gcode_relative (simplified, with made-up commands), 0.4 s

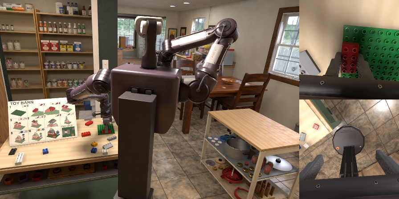R 307 -33 447, 0 0 -100, 0 -100 0, 110. L 451 405 37, 0 0 -100, 87 49 0, 31. Base. Camera -807 -198 789, 92 20 -33, 23 -97 5

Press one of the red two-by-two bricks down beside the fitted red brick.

T1 G91 G1 X-0.4 Y-0.3 Z0.1
T2 G91 G1 X0.3 Y-0.4 Z8.5 A0.0 B0.0 C0.0 S44.5
